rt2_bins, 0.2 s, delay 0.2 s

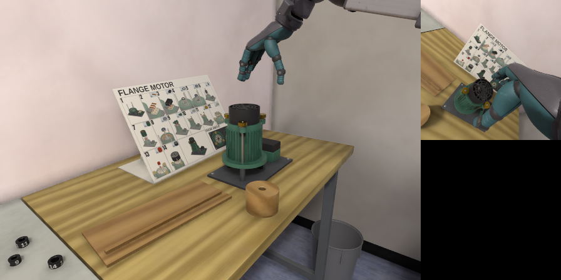R 715 -125 1111, 1 2 -100, 100 -6 1, 93, tips 15 -10 122, 21 104 119, 4 105 123, -13 105 120, -28 101 99. Base. Camera 387 511 1194, 58 -74 -33, -80 -60 -4

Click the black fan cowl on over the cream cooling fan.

0 128 128 128 128 128 128 0 128 128 128 128 128 128 128 128 128 128 128 128 128 128 128 128 128 128
